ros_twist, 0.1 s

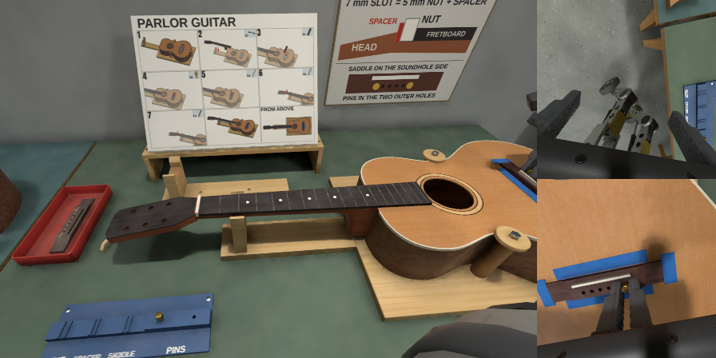R 198 -696 959, 2 6 -100, 91 -42 -1, 8. L 269 328 1033, 0 -1 -100, 65 -76 1, 110. Base. Head -30 41. Camera 113 -42 1282, 65 -38 -66, -50 -87 0

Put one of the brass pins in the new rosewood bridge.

right_twist: {linear: {x: 0.001, y: 0.000, z: -0.009}, angular: {x: 0.00, y: 0.00, z: 0.00}}
right_gripper: {position: 0.024}
left_twist: {linear: {x: 0.000, y: 0.000, z: 0.000}, angular: {x: 0.00, y: 0.00, z: 0.00}}
left_gripper: {position: 0.110}
cmd_vel: {linear: {x: 0.000, y: 0.000}, angular: {z: 0.00}}
head: {pan: 0.00, tilt: 0.00}
